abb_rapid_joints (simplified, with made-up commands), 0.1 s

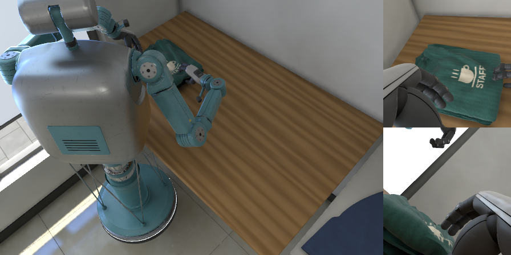R joints -20 22 30 108 113 -65 -85, 362 -311 871, 51 51 -69, 49 49 72, 45, tips 15 17 124, 21 77 125, 4 77 125. L joints 86 2 -73 118 63 -96 115, 320 -123 1042, -34 -38 -86, -94 7 34, 44, tips 15 -17 124, 22 -76 125, 4 -76 125. Torso joints 302. Base. Camera -694 -447 1888, 59 7 -80, 4 -100 -6
T_ROB_R: MoveAbsJ [-19.7,21.8,30.1,107.9,112.6,-64.8,-84.6], v10, fine, tool0;
T_ROB_R: g_MoveTo 44.7;
T_ROB_R: Set_thumb [15.2,17.0,124.1];
T_ROB_R: Set_index [20.8,76.5,125.4];
T_ROB_R: Set_middle [4.5,76.8,124.8];
T_ROB_L: MoveAbsJ [85.8,2.3,-73.4,117.5,62.8,-96.1,114.7], v10, fine, tool0;
T_ROB_L: g_MoveTo 44.3;
T_ROB_L: Set_thumb [15.0,-16.9,124.3];
T_ROB_L: Set_index [21.5,-76.1,125.3];
T_ROB_L: Set_middle [4.1,-76.3,125.1];
Set_torso [302.4];
Set_base [0.0,0.0,0.0];

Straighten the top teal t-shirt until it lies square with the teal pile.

T_ROB_R: MoveAbsJ [-20.9,22.6,31.5,107.9,113.1,-65.7,-84.1], v80, fine, tool0;
T_ROB_R: g_MoveTo 44.4;
T_ROB_R: Set_thumb [15.1,16.7,124.2];
T_ROB_R: Set_index [20.9,76.4,125.3];
T_ROB_R: Set_middle [4.5,76.9,124.8];
T_ROB_L: g_MoveTo 44.1;
T_ROB_L: Set_thumb [14.8,-17.0,124.3];
T_ROB_L: Set_index [21.5,-75.9,125.3];
